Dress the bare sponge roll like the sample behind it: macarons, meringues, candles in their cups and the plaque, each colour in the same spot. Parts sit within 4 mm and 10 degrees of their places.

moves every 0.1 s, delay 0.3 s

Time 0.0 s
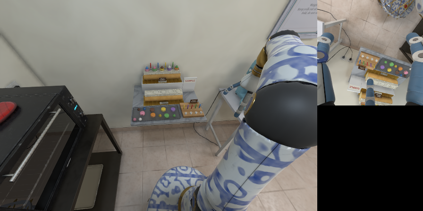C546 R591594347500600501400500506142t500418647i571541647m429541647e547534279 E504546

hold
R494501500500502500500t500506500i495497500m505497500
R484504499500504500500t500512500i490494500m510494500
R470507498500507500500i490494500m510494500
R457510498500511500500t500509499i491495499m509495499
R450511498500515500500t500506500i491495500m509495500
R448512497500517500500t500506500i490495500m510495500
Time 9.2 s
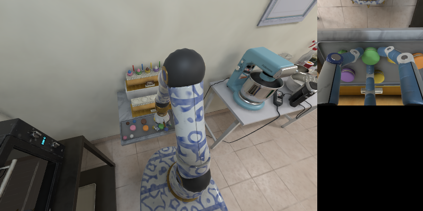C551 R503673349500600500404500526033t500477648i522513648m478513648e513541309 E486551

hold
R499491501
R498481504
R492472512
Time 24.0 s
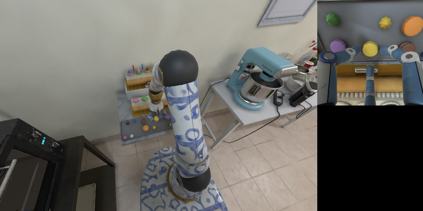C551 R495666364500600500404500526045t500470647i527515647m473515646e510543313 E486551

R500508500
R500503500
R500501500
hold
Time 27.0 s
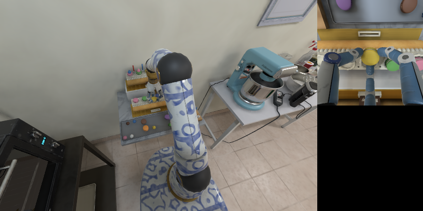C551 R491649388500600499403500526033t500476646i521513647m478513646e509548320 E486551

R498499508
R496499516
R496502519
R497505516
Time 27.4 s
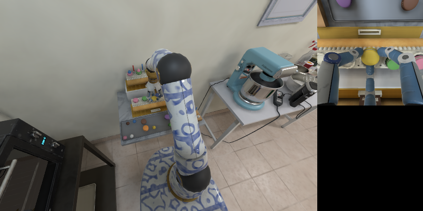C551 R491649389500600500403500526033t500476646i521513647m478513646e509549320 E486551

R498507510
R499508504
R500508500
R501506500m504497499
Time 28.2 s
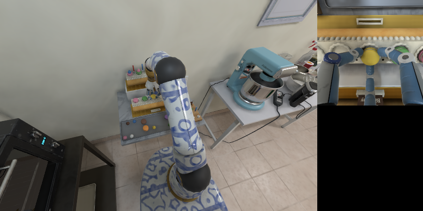C551 R489653397500600500403500526033t500476646i521513647m478512646e507555327 E486551

R500500500t500502499i497497499m502499499
Rt500501500i499500500m501500500
Rt500499500i501501500m499501500
Rt500498500i502501500m498501500
Rt500498500i502501500m498501500
Rt500497500i503501500m497502500
Rt500496500i505502500m497502500
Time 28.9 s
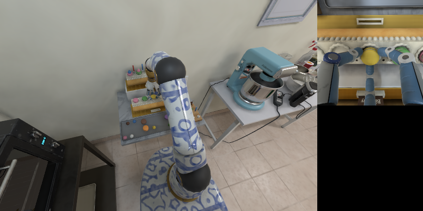C551 R489653397500600500403500526035t500475647i522513647m477513647e507555327 E486551

Ri505502500m497502500
Ri503501500
Ri501500500
R500500500
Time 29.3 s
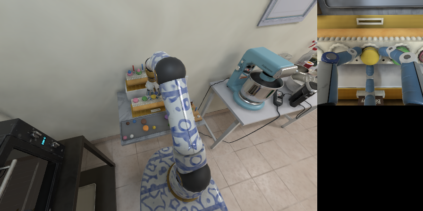C551 R489653397500600500403500526041t500472647i524514647m475514646e507555327 E486551

Ri499500500
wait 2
R500490500
R501480499
R504474495
R508475490
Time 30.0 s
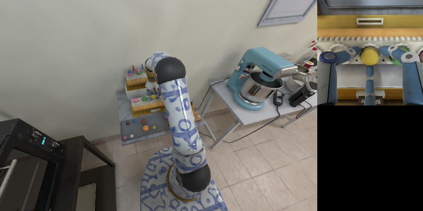C551 R489654397500600500403500526045t500470647i527515647m473515647e507555327 E486551

R515488481
R522504473
R525518469m501500500
R526527467
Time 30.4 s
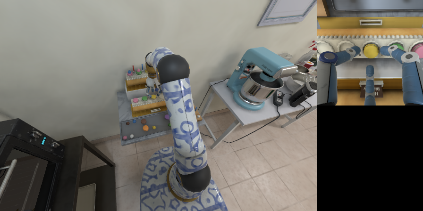C551 R490644395500600500403500526045t500470647i526515647m473515647e509550322 E486551

R526531468
R525531469
R522528472
R520523476
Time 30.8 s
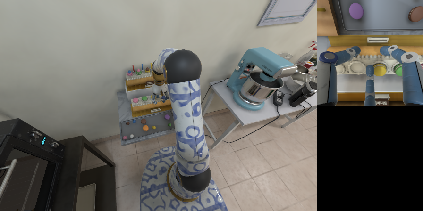C551 R501651382500600500403500526045t500470647i526515647m473515647e514544316 E486551

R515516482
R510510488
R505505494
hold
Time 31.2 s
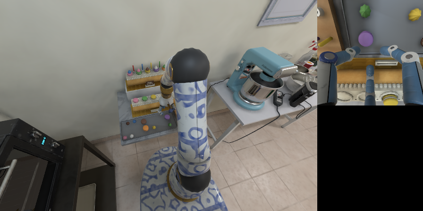C551 R511663370500600500403500526045t500470647i526515647m474515646e518542314 E486551

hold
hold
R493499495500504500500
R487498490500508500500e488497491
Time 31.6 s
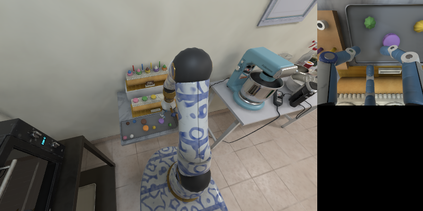C551 R513666367500600500403500526045t500470647i526515647m474515646e519542314 E486551

R482496487500512499500e486496488
R480496486500514499500
R480498486500515500500
R481500486500513500500
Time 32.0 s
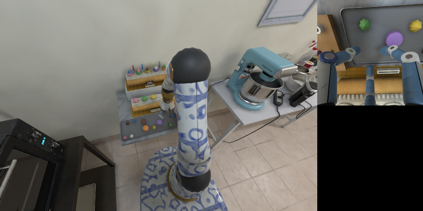C551 R511665365500600500405500532045t500470647i526515647m474515646e516542312 E486551

R485502489500509500500
R489503492500505500500
hold
R499501499
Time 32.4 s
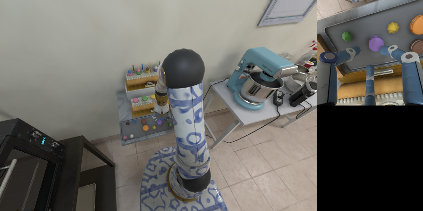C551 R502664359501600500414501551045t500470647i526515647m474515646e512540307 E486551

R500500500
hold
R500500500
R500505500
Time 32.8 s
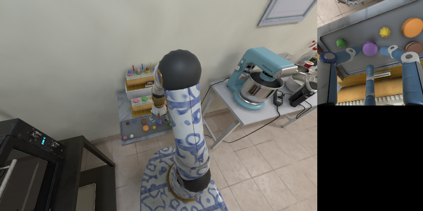C551 R499665357501600500416501554045t500470647i526515647m474515646e510540307 E486551

R500510499500500501500
R500515499
R500516500
R500513500
R500508500
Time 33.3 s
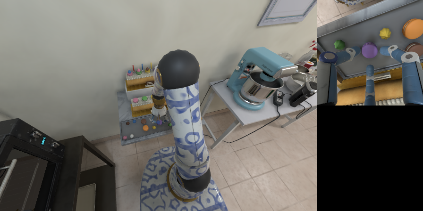C551 R499668357500600500416500554045t500470647i526515647m474515646e510541308 E486551

R500504500
R500501500
hold
hold
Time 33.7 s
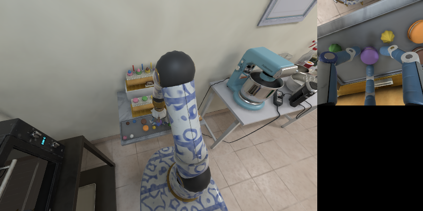C551 R499673357500600500416500554045t500470647i526515647m474515646e509543312 E486551

Rt500506500i495497500m505497500
Rt500512500i490494500m509494500
Rt500512500i489494500m510494500
Rt500506500
Rt500503498i496497497m504498498
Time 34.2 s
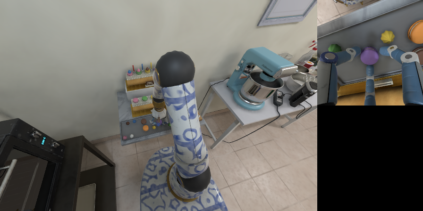C551 R499673357500600500416500554040t500472647i525514647m475514647e509543312 E486551

Rt500504497i494496496m506497496
Rt500504497
Ri494497497m505497497
hold
hold
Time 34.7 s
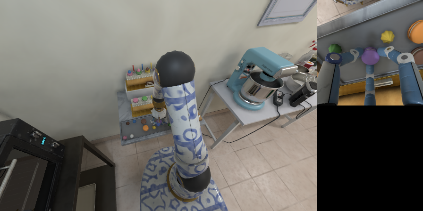C551 R499673357500600500416500554033t500476647i522512647m478512647e509543312 E486551

hold
R501491502
R501481506500499500500
R503472516500496500500
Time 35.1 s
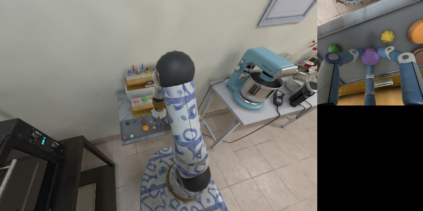C551 R499673357500600500416500554033t500476647i521513647m478512646e509543312 E486551

R505468528500492500500
R507469536500490500500
R508471539500489500500
R508475542500489500500
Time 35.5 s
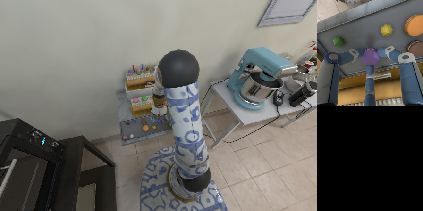C551 R500666360500600500415500552033t500476647i521513647m478512646e511541310 E486551

R508479542500489500500
R507484540500490500500
R507490535500493500500
R505496526501496500500
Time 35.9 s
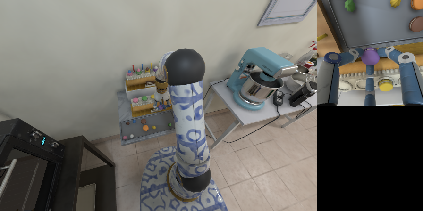C551 R503653376500600500408500538033t500476647i521513647m478512646e514542313 E486551

R503500516501498500500
R502501507
hold
hold
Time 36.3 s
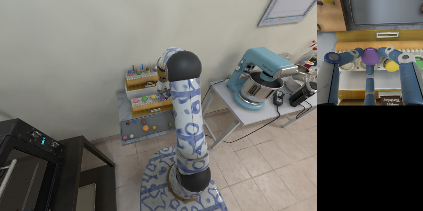C551 R506648391500600500404500527033t500476647i521513647m478512646e515548321 E486551

hold
R497499509
R495499517
R495502519
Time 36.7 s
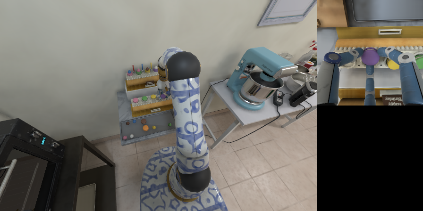C551 R506649393500600500404500527033t500476647i521513647m478512646e515549322 E486551

R497505515
R498508509
R499509504
R500507500e495503502
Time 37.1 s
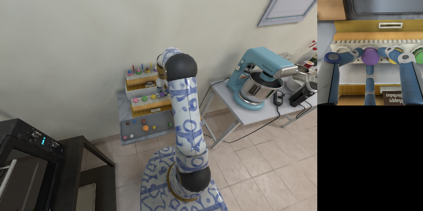C551 R505649399500600500404500527033t500476647i521513647m478512646e515552326 E486551

R500505500e495502501
R500503500e498501501
hold
hold
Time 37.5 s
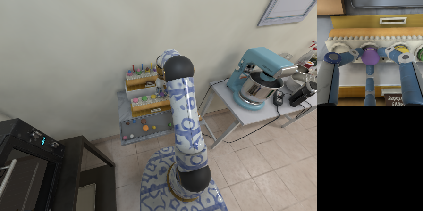C551 R504652401500600500404500527033t500476647i521513647m478512646e513555329 E486551

hold
Rt500502499i498498499m503499499
R500500500t500499500i499500500m501500500
Ri501501500m499500500
Rt500498500i501501500m498501500
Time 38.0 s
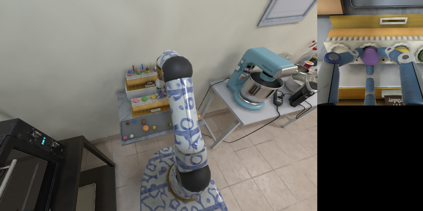C551 R504653401500600500404500527033t500476647i521513647m478512646e513555329 E486551

Rt500498500i502501500m498501500
Rt500497500i502501500m497502500
Rt500495500i504502500m497502500
hold
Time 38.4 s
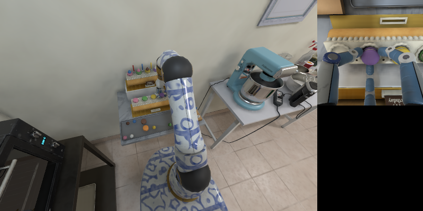C551 R504653401500600500404500527036t500475647i523513647m477513647e513555329 E486551

hold
hold
hold
hold
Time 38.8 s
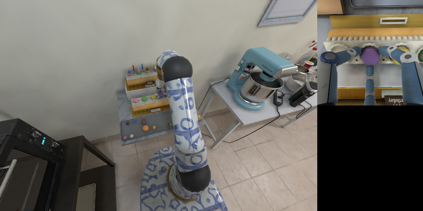C551 R504653401500600500404500527044t500470647i526515647m474515647e513555329 E486551

R500490499
R499480498
R494478489500503500500
R489483478500506500500
R483494465500510499500
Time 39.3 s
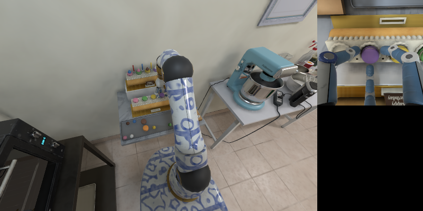C551 R504650401500600500404500527046t500469647i527516647m473515647e513555328 E486551

R479506457500513499500
R477514454500515500500
R477518454499516500500
R478520455499516500500
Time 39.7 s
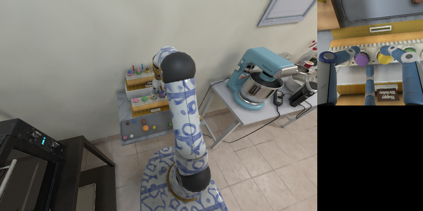C551 R498646390500600501407500538046t500469647i527516647m473515647e512548320 E486551

R478520456500516500500
R479521455500516500500
R479521456499515500500
R480519460499512500500
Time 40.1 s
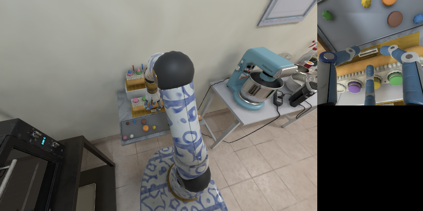C551 R489654370500600501419500558046t500469647i527516647m473515647e508542309 E486551

R483516465500510501500
R488511474500507501500
R492506483
R496503492499501500500
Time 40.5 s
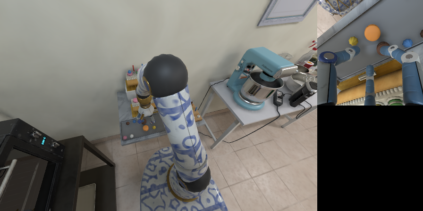C551 R480663352501600501433500574046t500469647i527516647m473515647e503540303 E486551

hold
hold
hold
R500504500
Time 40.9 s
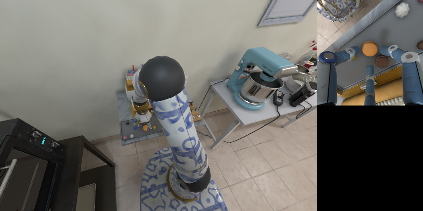C551 R477666345500600500436500577046t500469647i527516647m473515647e501540300 E486551

R500510500
R500515500
R500516500
R500512500
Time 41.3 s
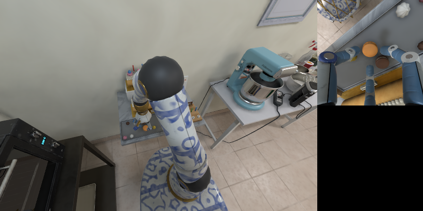C551 R477667345500600500436500577046t500469647i527516647m473515647e500540301 E486551

R500508500
R500504500
hold
hold
